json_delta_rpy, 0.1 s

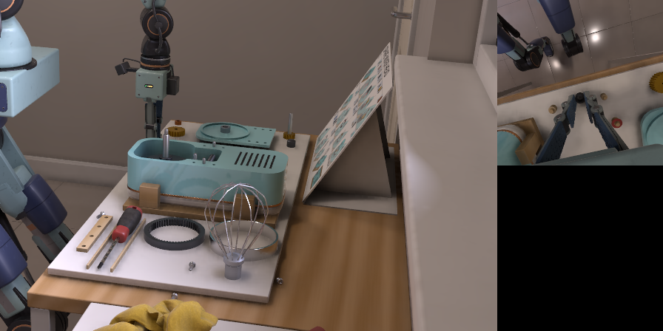R 322 125 762, -1 0 -100, 4 100 0, 20. Base. Camera 687 -1519 1366, -8 93 -35, 99 11 6

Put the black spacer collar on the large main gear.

{"arm": {"position": {"x": 0.8, "y": -2.1, "z": 9.3}, "grip": 0.11}}
